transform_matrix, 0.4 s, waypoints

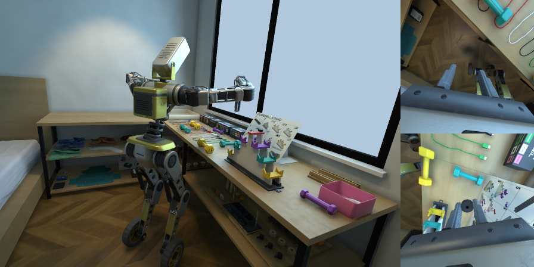R 456 -339 291, 0 0 -100, 99 -11 0, 26. L 421 269 211, 0 0 -100, -14 -99 0, 52. Base. Camera -918 -817 471, 84 47 -25, 50 -86 8
right matrix: 0.110 0.994 -0.004 0.456 0.994 -0.110 -0.003 -0.339 -0.003 -0.003 -1.000 0.291; gripper: 0.026
left matrix: 0.990 -0.138 -0.001 0.421 -0.138 -0.990 -0.001 0.269 -0.001 0.001 -1.000 0.211; gripper: 0.052
base: 0.000 0.000 0.000

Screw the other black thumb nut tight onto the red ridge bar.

right matrix: 0.110 0.994 -0.005 0.456 0.994 -0.110 -0.004 -0.338 -0.004 -0.004 -1.000 0.291; gripper: 0.000
left matrix: 0.990 -0.138 0.001 0.421 -0.138 -0.990 -0.001 0.269 0.001 0.001 -1.000 0.211
base: 0.000 0.000 -0.249
